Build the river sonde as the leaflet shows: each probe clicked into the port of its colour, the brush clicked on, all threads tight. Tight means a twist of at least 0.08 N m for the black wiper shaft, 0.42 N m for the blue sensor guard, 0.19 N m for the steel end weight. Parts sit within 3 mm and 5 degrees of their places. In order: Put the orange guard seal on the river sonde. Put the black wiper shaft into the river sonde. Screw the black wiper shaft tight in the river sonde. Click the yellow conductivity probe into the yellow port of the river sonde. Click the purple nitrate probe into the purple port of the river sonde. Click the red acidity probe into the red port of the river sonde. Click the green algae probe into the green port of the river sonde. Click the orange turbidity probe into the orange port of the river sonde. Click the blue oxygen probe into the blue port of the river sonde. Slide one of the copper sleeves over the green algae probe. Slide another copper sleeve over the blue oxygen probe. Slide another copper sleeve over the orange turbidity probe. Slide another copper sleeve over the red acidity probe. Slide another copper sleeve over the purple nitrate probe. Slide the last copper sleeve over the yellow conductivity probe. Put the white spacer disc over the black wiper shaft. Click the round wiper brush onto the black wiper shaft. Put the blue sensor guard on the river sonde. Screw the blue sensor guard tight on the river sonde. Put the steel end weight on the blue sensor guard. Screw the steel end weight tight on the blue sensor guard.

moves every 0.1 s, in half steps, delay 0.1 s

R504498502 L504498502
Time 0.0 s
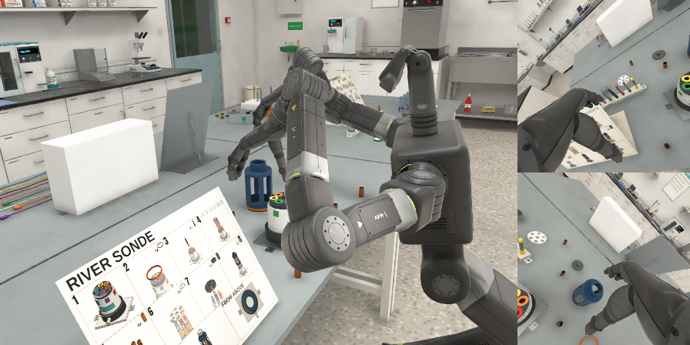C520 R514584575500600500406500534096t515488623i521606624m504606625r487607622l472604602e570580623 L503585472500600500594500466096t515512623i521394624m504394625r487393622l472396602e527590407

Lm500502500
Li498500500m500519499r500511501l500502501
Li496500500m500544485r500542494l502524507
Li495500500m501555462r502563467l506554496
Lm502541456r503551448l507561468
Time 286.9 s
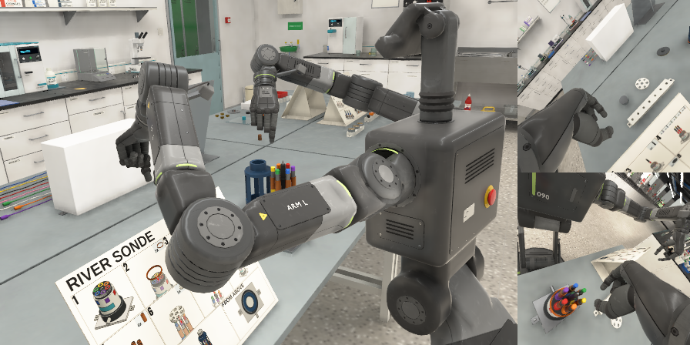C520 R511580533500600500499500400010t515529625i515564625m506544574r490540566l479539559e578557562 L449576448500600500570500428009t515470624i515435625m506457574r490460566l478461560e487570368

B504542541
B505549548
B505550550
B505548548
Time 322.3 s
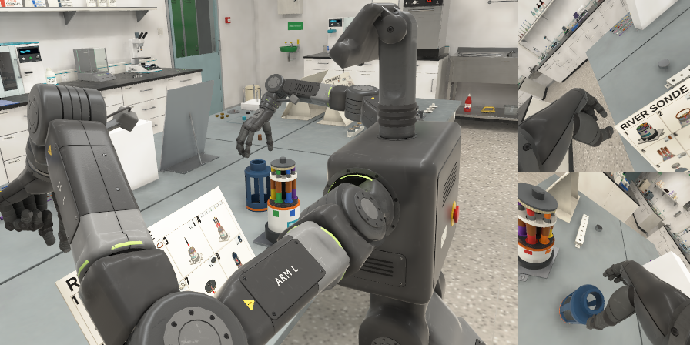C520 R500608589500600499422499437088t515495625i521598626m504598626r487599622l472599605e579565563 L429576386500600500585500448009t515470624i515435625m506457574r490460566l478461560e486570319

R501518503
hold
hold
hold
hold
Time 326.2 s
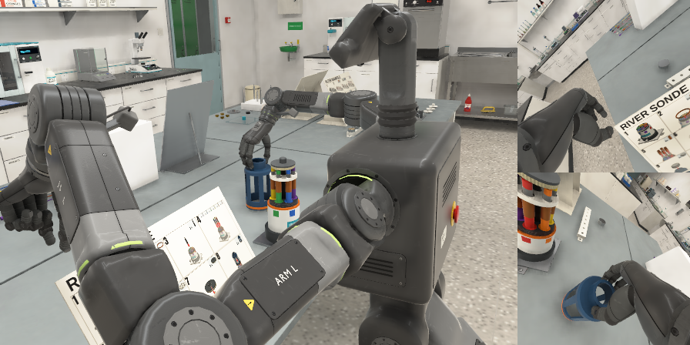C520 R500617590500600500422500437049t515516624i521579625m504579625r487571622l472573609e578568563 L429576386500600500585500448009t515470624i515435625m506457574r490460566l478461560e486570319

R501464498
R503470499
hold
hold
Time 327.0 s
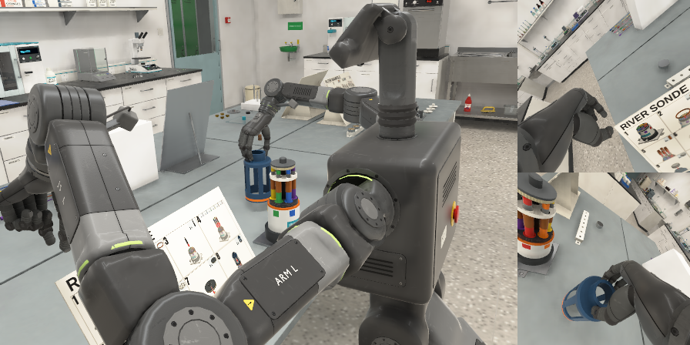C520 R500611590500600500422500437049t515516624i521579625m504579625r487571622l472573609e578566563 L429576386500600500585500448009t515470624i515435625m506457574r490460566l478461560e486570319

R510464482
R517438470e532470503
R519418460
R522402453
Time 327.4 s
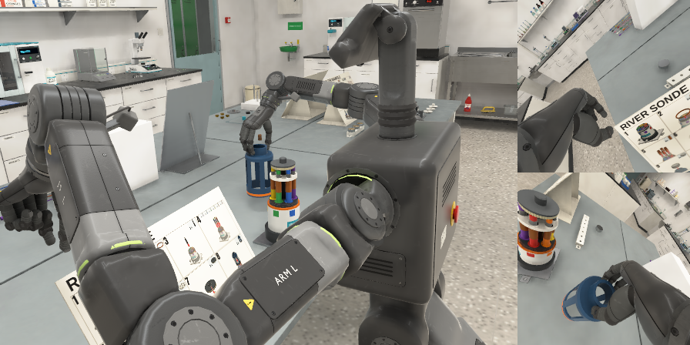C520 R502602586500600500422501437049t515516624i521579625m504579625r487571622l472573609e582563563 L429576387500600500585500448009t515470624i515435625m506457574r490460566l478461560e486570319

R524398449
R526398448
R525396447e525462491
R524396449e517460490
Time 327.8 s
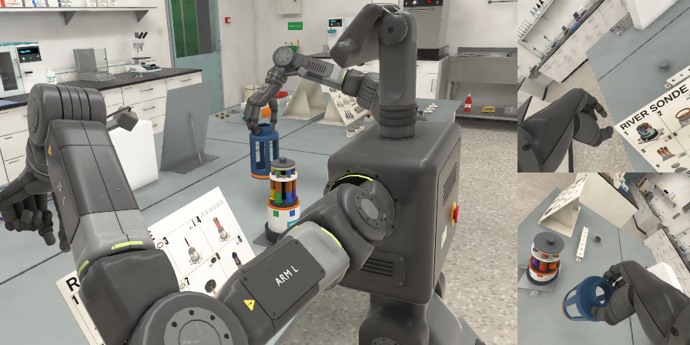C520 R507582575500600501422501437049t515516624i521579625m504579625r487571622l472573609e589557562 L429576386500600500585500448009t515470624i515435625m506457574r490460566l478461560e486570319

R524394449e511464489
R524398449e507462488
R523400447
R526410435
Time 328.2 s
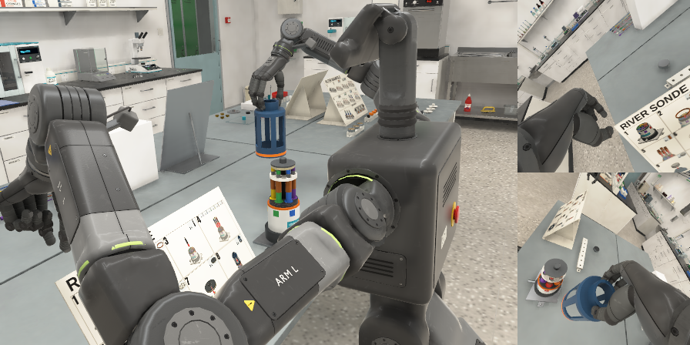C520 R512561565500600501422501437049t515516624i521579625m504579625r487571622l472573609e592549560 L429576386500600500585500448009t515470624i515435625m506457574r490460566l478461560e486570319

R527422422
R525448406
R521472398
R519496404497502501500e529498497
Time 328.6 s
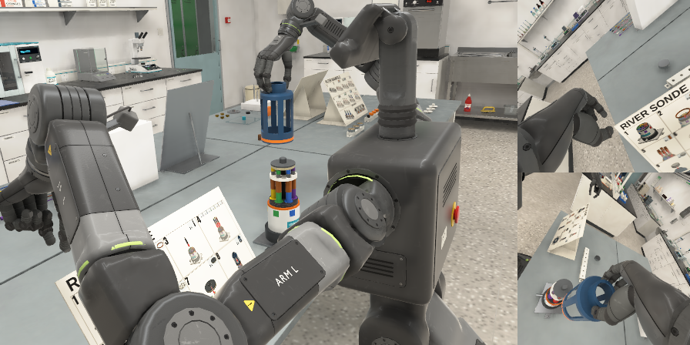C520 R517548548500600501422501437049t515516624i521579625m504579625r487571622l472573609e594543558 L429576386500600500585500448009t515470624i515435625m506457574r490460566l478461560e486570319

R516510422
R510524452
R505532478
R500524496
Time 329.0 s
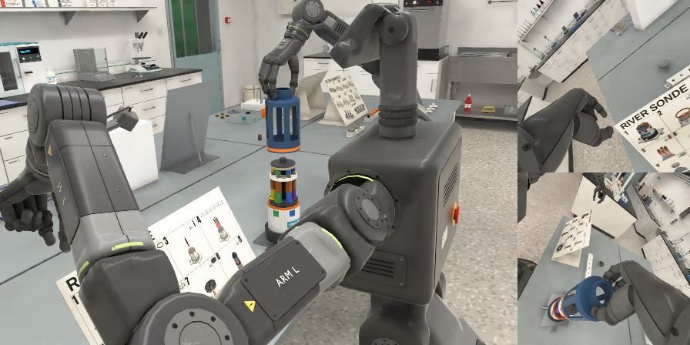C520 R519551533500600500422500438049t515516624i521579625m504579625r487571622l472573609e600544558 L429576386500600500585500448009t515470624i515435625m506457574r490460566l478461560e486570319

R499510502
hold
hold
hold
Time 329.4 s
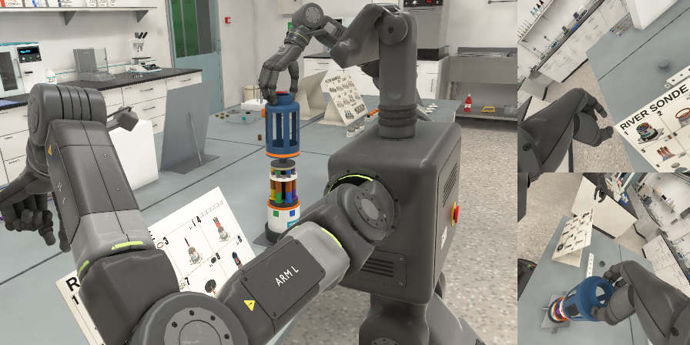C520 R519553533500600500422500438049t515516624i521579625m504579625r487571622l472573609e601546558 L429576386500600500585500448009t515470624i515435625m506457574r490460566l478461560e486570319

R502514501
R502532501
R502546501
R502548501
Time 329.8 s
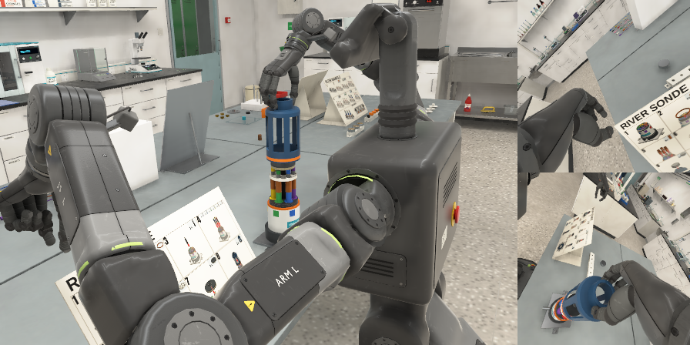C520 R519558533500600500422500438049t515516624i521579625m504579625r487571622l472573609e602547559 L429576386500600500585500448009t515470624i515435625m506457574r490460566l478461560e486570319

R502544501
R502540501e514514502
R500532500e511508500
R500522500
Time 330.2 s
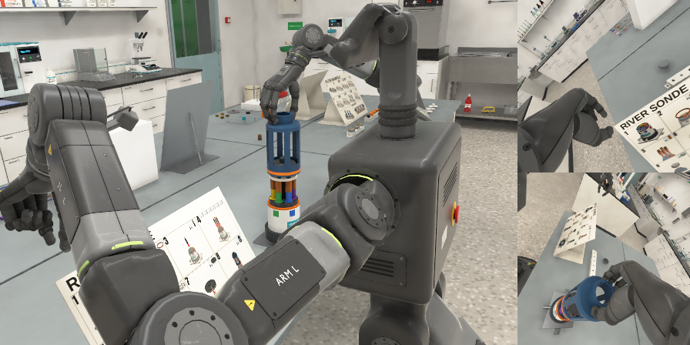C520 R519567533500600500422500438049t515516624i521579625m504579625r487571622l472573609e605552560 L429576386500600500585500448009t515470624i515435625m506457574r490460566l478461560e486570319

R500512500
hold
hold
hold
hold
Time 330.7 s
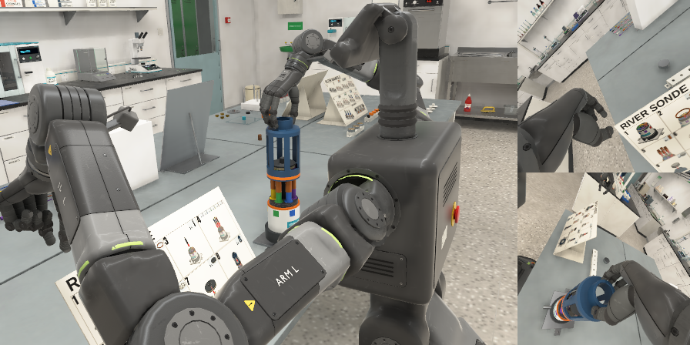C520 R519570533500600500422500438049t515516624i521579625m504579625r487571622l472573609e606553560 L429576386500600500585500448009t515470624i515435625m506457574r490460566l478461560e486570319

hold
R501498503
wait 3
R500514500
R500530500
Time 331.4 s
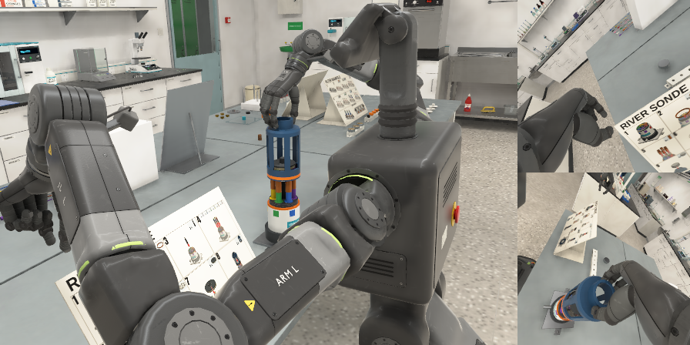C520 R519570533500600500422500438049t515516624i521579625m504579625r487571622l472573609e606553560 L429576386500600500585500448009t515470624i515435625m506457574r490460566l478461560e486570319

R502544501
R501544503
R500546500
R500544500
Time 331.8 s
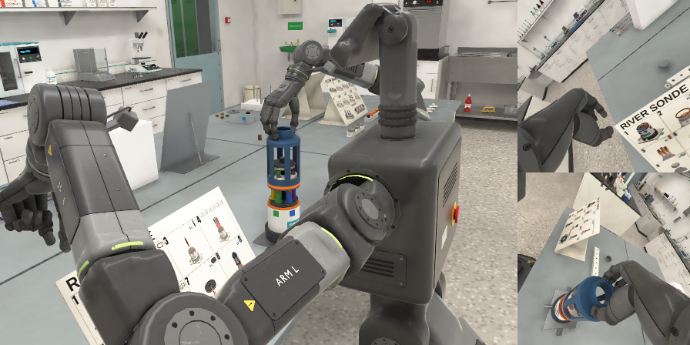C520 R519578533500600500422500438049t515516624i521579625m504579625r487571622l472573609e608557560 L429576386500600500585500448009t515470624i515435625m506457574r490460566l478461560e486570319

R500536500
R500526500
R500520500
R502518501
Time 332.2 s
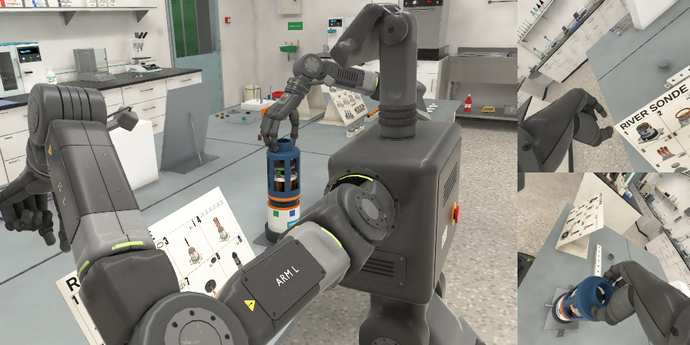C520 R519586533500600500422500438049t515516624i521579625m504579625r487571622l472573609e609560560 L429576386500600500585500448009t515470624i515435625m506457574r490460566l478461560e486570319

hold
hold
R502498501
hold
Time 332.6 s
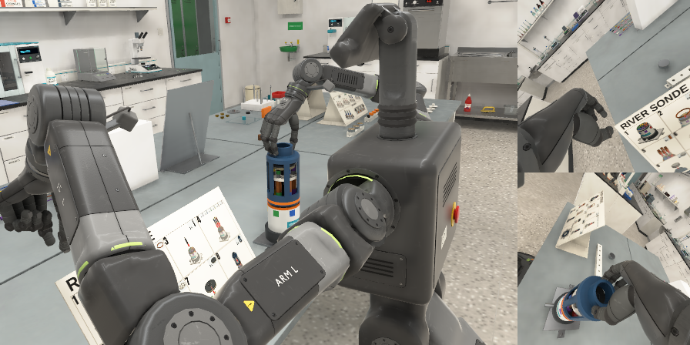C520 R519588533500600500422500438049t515516624i521580625m504579625r487571622l472573609e610561561 L429576386500600500585500448009t515470624i515435625m506457574r490460566l478461560e486570319

hold
R500498500
R498498499500506500500
R498498499500542500500
R500498500500580500500e533498490
R500498500500600500500
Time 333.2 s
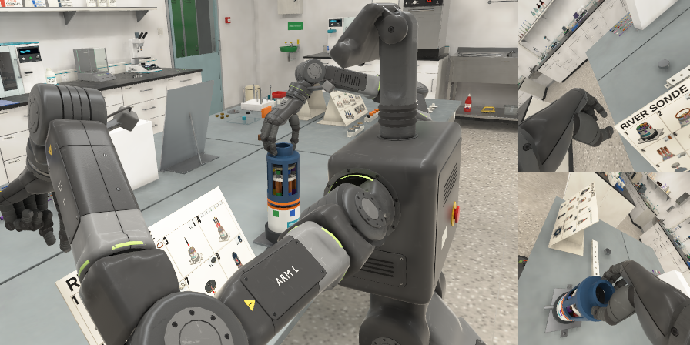C520 R519588533500600500411500454048t515516624i521579625m504579625r487571622l472573609e611561560 L429576386500600500585500448009t515470624i515435625m506457574r490460566l478461560e486570319

R498498499500602500500
R498498499500606500500
R498498499500606500500e462458501
R498498499500606500500
